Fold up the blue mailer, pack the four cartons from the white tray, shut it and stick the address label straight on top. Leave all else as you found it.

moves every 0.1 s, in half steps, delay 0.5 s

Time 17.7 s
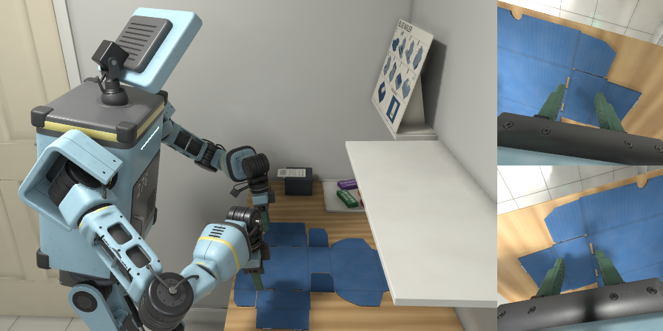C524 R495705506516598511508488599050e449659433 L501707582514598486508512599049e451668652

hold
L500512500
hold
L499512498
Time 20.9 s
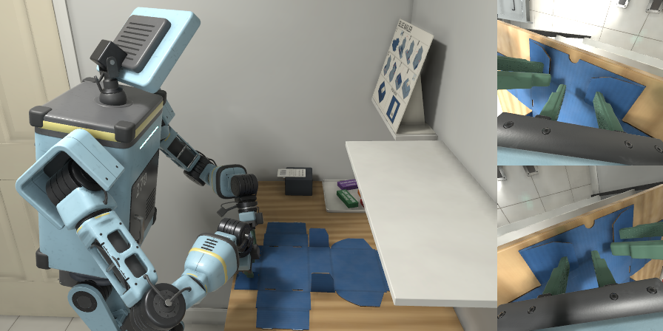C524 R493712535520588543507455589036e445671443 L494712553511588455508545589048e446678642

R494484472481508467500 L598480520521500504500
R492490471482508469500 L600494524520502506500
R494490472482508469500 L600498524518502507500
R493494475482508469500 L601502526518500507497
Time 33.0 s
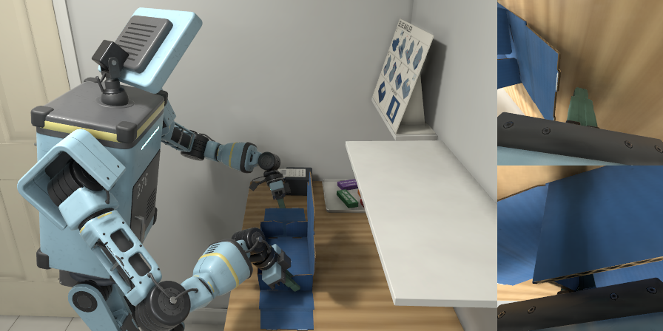C524 R526713513561579509505485599002e448670446 L522713604523579443505558582000e439663666

L499476459489500500500
L499494468484500503538
L499504472481500502500
L500512474478500501532
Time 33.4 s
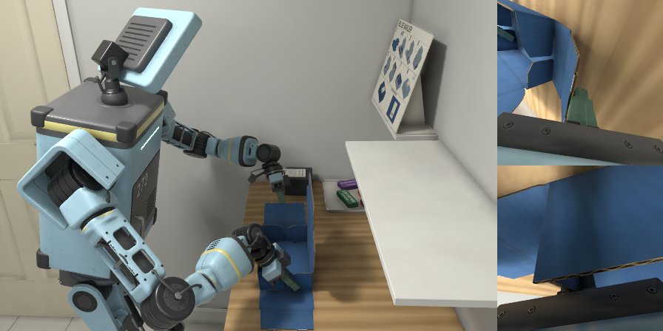C524 R526713514560580501505495600002e450670449 L522700595523579443505557582000e443661665

L500520474478500501500
L499524472479500503517
L498526466481500502500
L498522455489500500481
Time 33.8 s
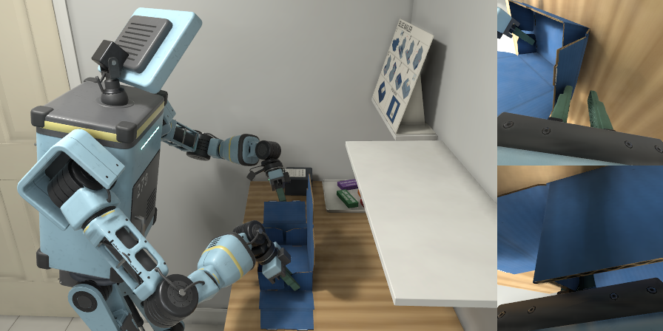C524 R526713514560580498505499600002e451670450 L521695587522574437504564577042e444664662

L498512440504500500500
L497506443520500500500
L498504460530500500500
L497504469536502497500
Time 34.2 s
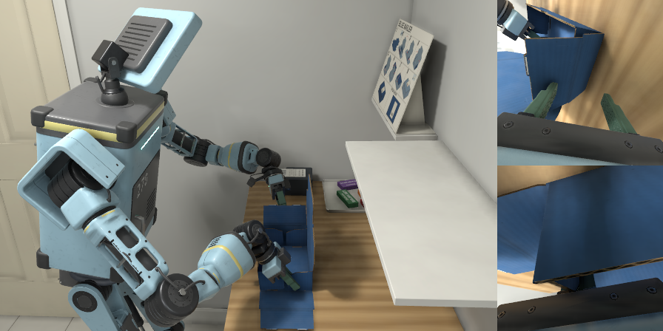C524 R526713514560580497505500600002e451670451 L521699581522563426504576565075e441669658

L498504475538502497500
L498506481539500498500
L500508485539498498500
L500512491539498498496
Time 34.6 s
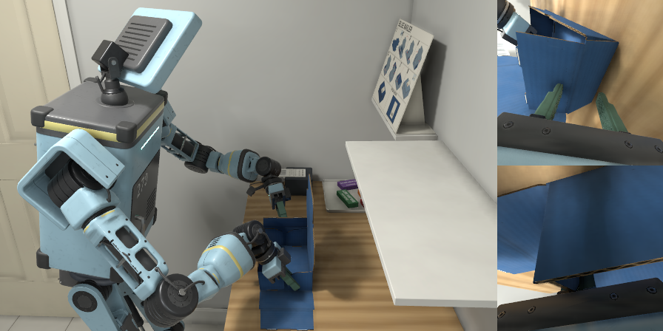C524 R526713513560580497505499600002e451670450 L520701571522568430504571570055e446670653

L501516497539500498500
L501518502539500498493
L502518504539500498500
L501526502535500500496
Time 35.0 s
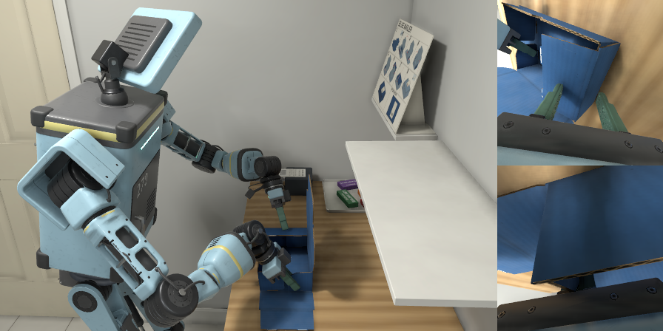C524 R526713513560580497505500600002e451670450 L520701566523583450505550586056e455669647

L501540502528500503500
L501550502523500507497
L502554504521500508500e513500470
L501542502515500504494
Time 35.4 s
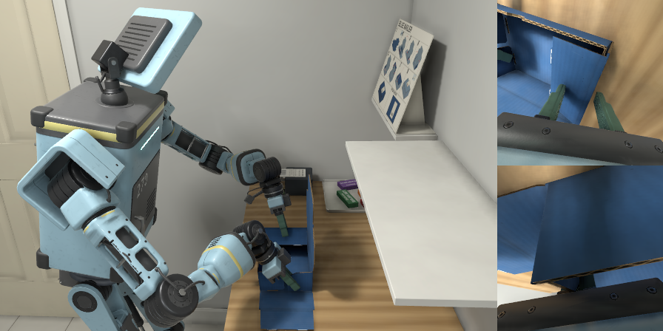C524 R526713513560580497506500600002e451670450 L520704565525593475506525597048e462667640

L502520504507500501500
L501506506503500501486
L501500513
L501500513500500500490
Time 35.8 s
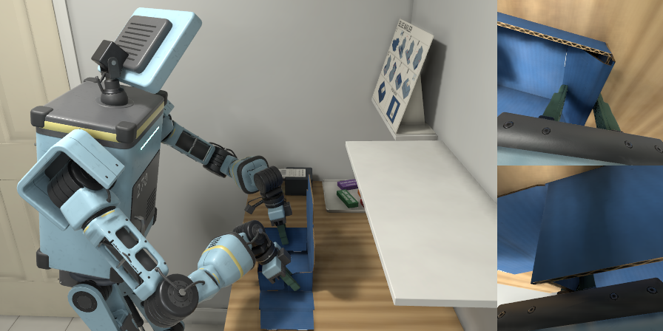C524 R526713513560580497506500600002e451670450 L520712565522597493506505600041e466667632

L502498510502500499490
L502498510504500500490
L503496507503500501492
L502498504502500499495
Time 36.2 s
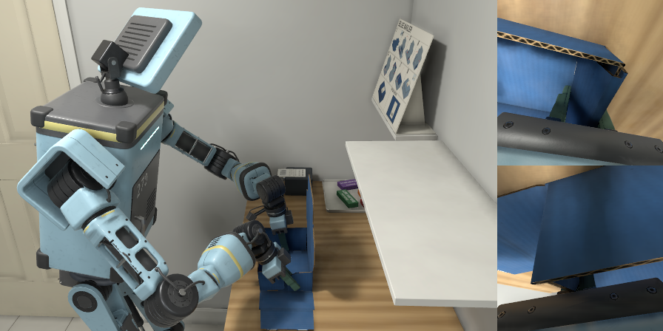C524 R526713513560580497505500600002e451670450 L520716566521598498506501600025e466667632

L501498502500500500495
hold
hold
L511496504499500487510
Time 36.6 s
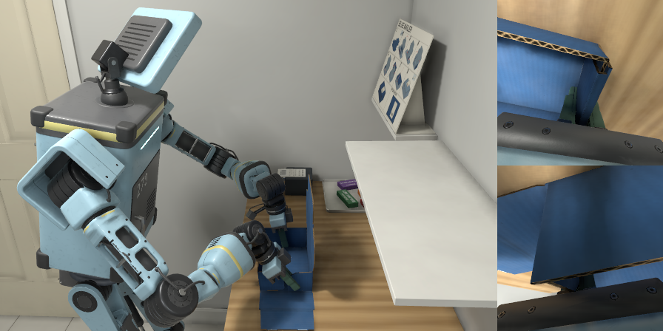C524 R526713514560580497505500600002e451670450 L520716568521598499506500600009e465667633

L519492505500500474507
L519490505505502467500
L514492502513502470503
L515490504519502474500
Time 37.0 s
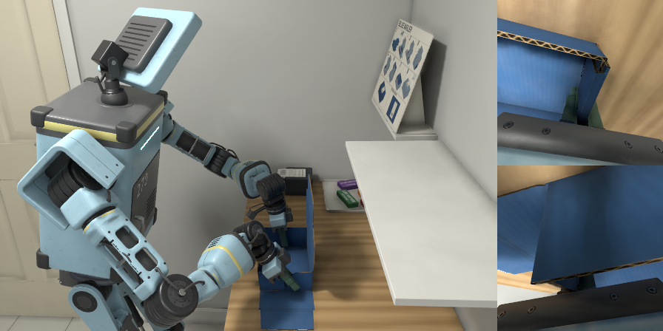C524 R526713514560580497505499600002e451670450 L520715568521598499506499600009e465667633

L515492504520502476500
R500512500498500496500 L513494505523504477500
L513494505524504476505
L514496507525504478500
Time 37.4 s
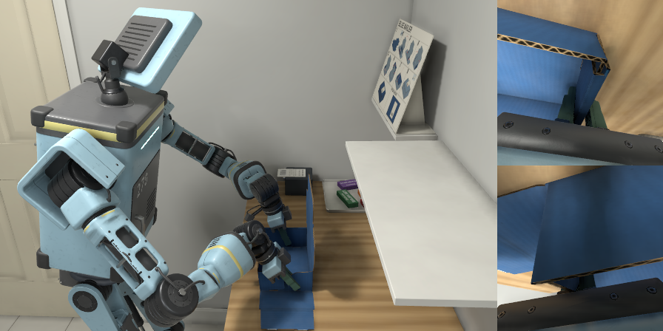C524 R526713514560580497505500600002e451670450 L523713569540592503506494600020e464667635

R499512498 L511500504522504481497
L509512505514502487500
L507526506507500495500e500502496
L503536507504498500509
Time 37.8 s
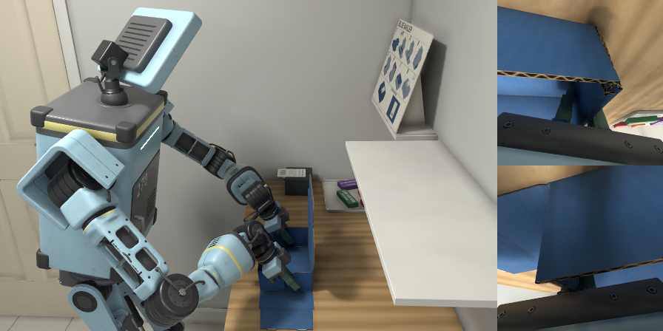C524 R526713514560580497506500600002e451670451 L526712570555582516506477597025e465667633

L503542507
L501540506504496500509
L501542506
L502540505504498498509
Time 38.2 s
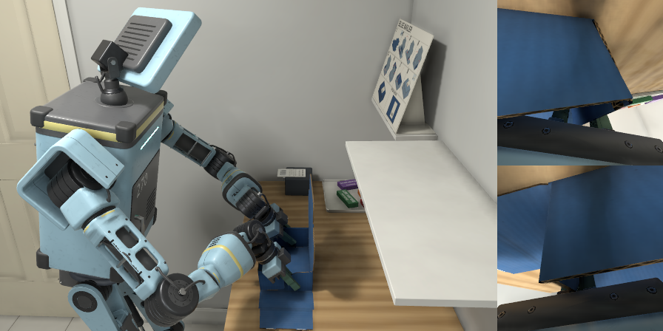C524 R526713514560580496506500600002e451670451 L527711570564574521507468595026e466667631

hold
hold
hold
L501512506501496497490
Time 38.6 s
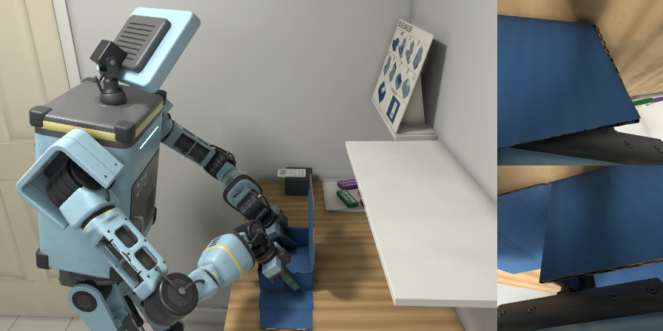C524 R526713514560580496506500600002e451670451 L527714570563575521507468594029e465668631

L498492505498496501510
L495480504493496505500
L492474501490496511495
L488482497484496518500
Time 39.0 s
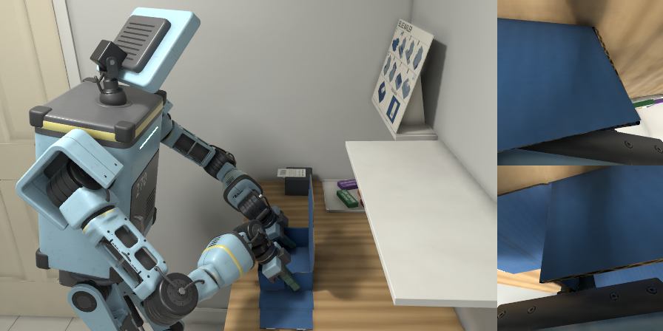C524 R526713514560580496506500600002e451670451 L527714570561576521507468594030e466668631

L487494495480496524489
L485500496480496529500
L482500495480496529496e501492508
L482500493478496529500
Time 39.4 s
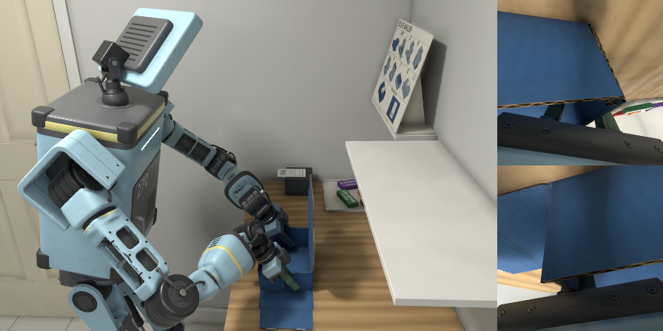C524 R526713514560580497506500600002e451670451 L526711571556581519507473596033e466667632

L484500494480496529500
L489502496488498518500
L497502497496498506500
hold
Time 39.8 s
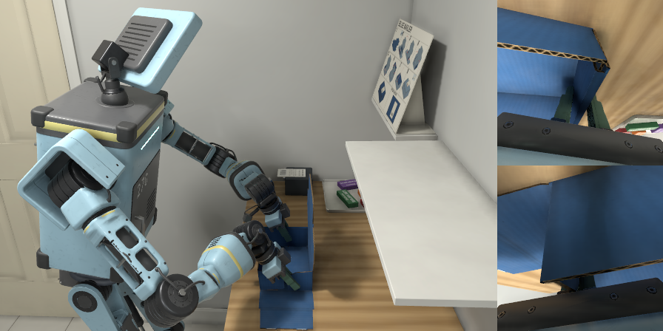C524 R526713514560580497505499600002e451670450 L522710570539592507507489599018e465666634

L499504498500500500482
hold
hold
hold
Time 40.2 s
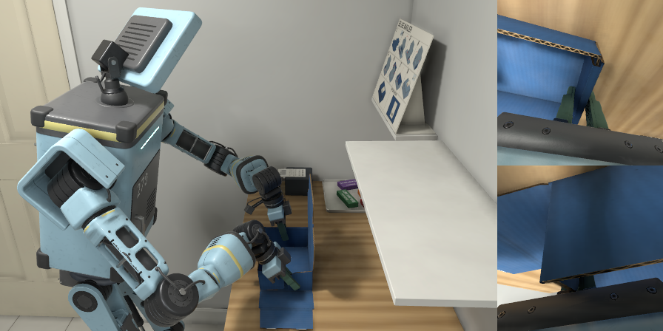C524 R526713514560580497505500600002e451670451 L520709569526597499506500600018e465666635

hold
hold
R499512498498500496520
hold
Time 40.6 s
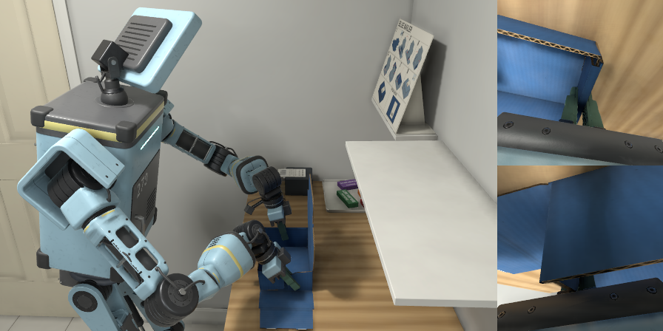C524 R526713514560580497505500600002e451670451 L520710569526596499506500600009e465666635

hold
L502502499
R489486500501500497504e500494491
R474444500e505486481
R471410498501500497500e507478477
R470408491503500503500e509476476
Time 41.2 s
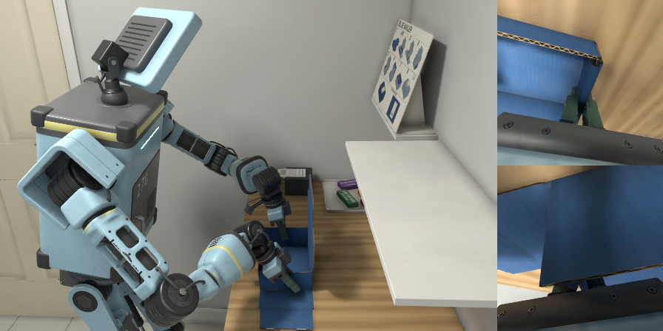C524 R527714514561580497505500600022e451670451 L520710569526596499507500600009e465666635

R478428479511500510495e502474469
R485454461520500520500
R493470449525500526492 L500502511496500502500
R494478446526500530500 L505502531492500501500
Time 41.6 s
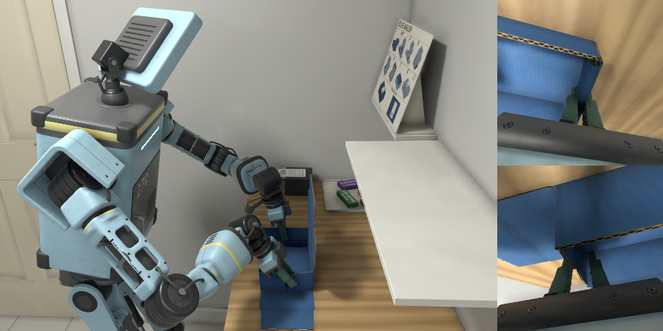C524 R522703514561579498505499600026e452667447 L520710569526597498506500600009e465666635

R494484441529498527495 L508500547486500502500
R493496435531496521500 L510500552483502501500
R492514427532496519494 L509500551485502500500
R490530422534496513500 L508498549485502500500
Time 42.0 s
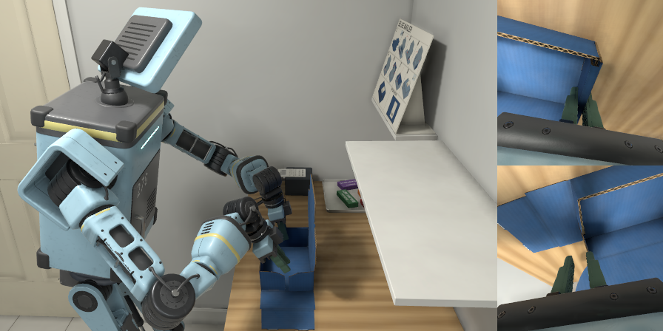C524 R518691506550586508506487599013e450662438 L521710569526597497506501600009e465666636

R492554436536496508500 L506500539487500501500
R494580467537498504500 L504500520
R499592498529500501500
R501590517515500500500
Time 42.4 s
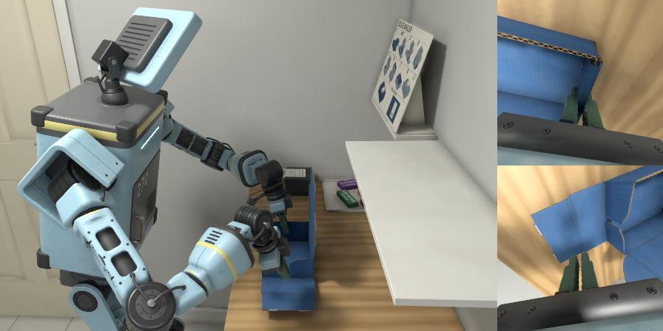C524 R517690493534589529507467594000e442658426 L522710580525596487507512599009e459664647

R503566531
R503534547
R504496549 L499502498502500499500
R503466536 L498502496508500499500
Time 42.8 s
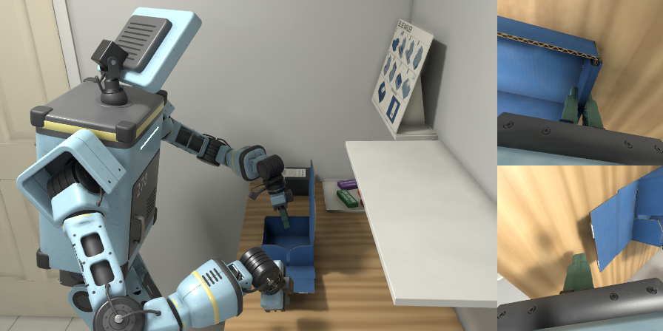C524 R516705484530581551507445583000e430662422 L523709585525595482507517598009e456663651

R502446530502500499500 L498502495513500499500
R503438536 L499500494515500500500
R505436550 L499502494515500500500
R507440560 L499502494515500500500
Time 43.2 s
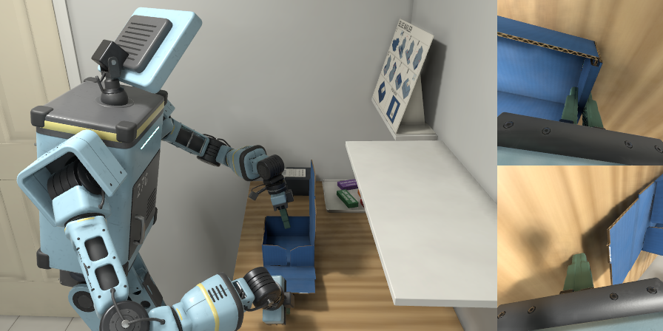C524 R517713493530579553507443582000e432667428 L523710585525595482507516598009e457663651

R505456557504500500521 L498502496513500499500
R503476542511500500500
R503494531514500498539e501508508
R501504528519500498500
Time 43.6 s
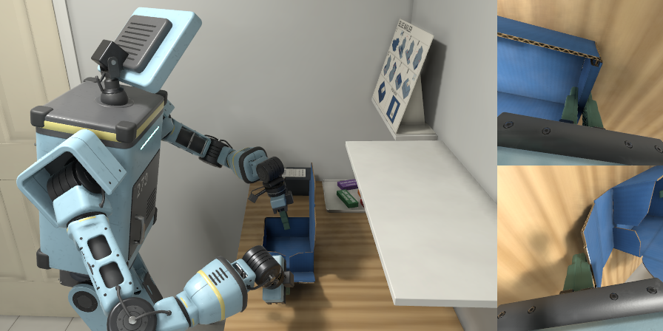C524 R518700501530579553507442581000e436666429 L523710584525596493507506600009e460663647

R502512525521500497533
R502518525521500497500
R502522530521500497517
R503524536519500498500
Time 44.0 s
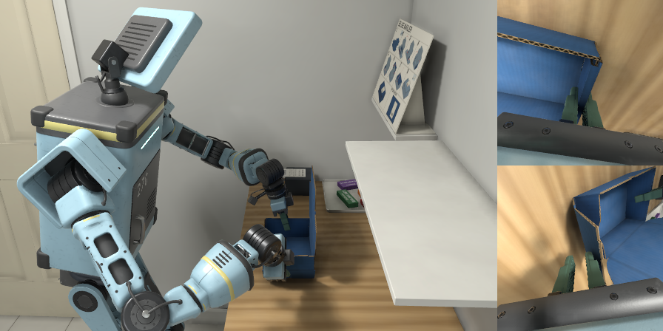C524 R518694511531575558506437578033e440667433 L523710583526597498507500600009e461664646

R504520544511500500482
R505512557496500500500
R505506557481500502482
R502506540471500504500
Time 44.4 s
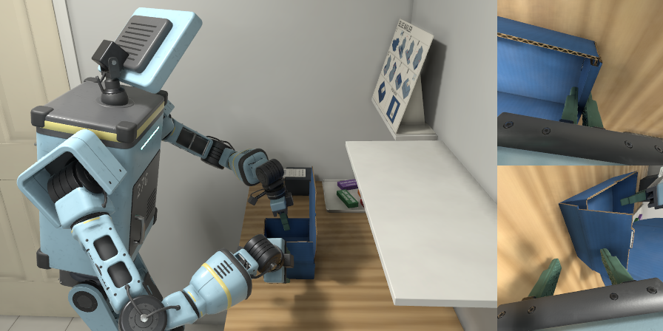C524 R519697516531565569505426567075e437671436 L523710583526597498507500600009e461664646

R502502530465500505500
R502504523462500503500
R501504517460500504500
R501508513460500504500
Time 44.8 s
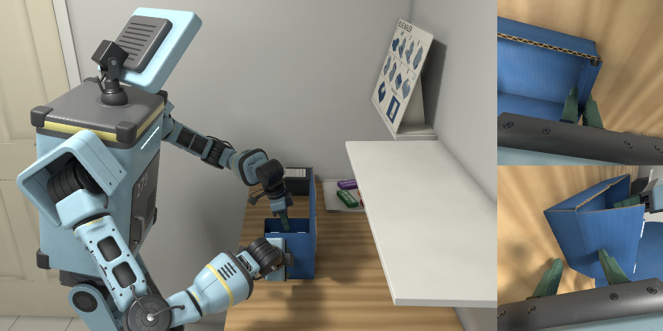C524 R520700527531566568505427568055e441674443 L523710584526597499507499600009e461663646

R501510508462500503496
R501514502462500503500
R501518497460500504495
R500518496460500502500
